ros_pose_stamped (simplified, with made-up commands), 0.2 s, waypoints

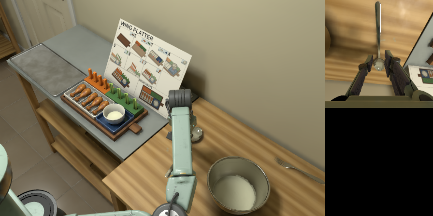R 781 -48 109, 19 3 -98, -16 99 0, 30. Base. Camera 209 -467 1035, 50 46 -74, 68 -73 0
pose: {position: {x: 0.7811, y: -0.0480, z: 0.1093}, orientation: {x: -0.078, y: 0.992, z: 0.009, w: 0.098}}
gripper: {position: 0.0302}
base: {forward: 0.0000, left: 0.0000, turn_left: 0.000}

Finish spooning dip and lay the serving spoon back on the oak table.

pose: {position: {x: 0.7813, y: -0.0476, z: 0.1441}, orientation: {x: -0.078, y: 0.992, z: 0.008, w: 0.097}}
base: {forward: 0.0000, left: 0.0001, turn_left: 0.000}
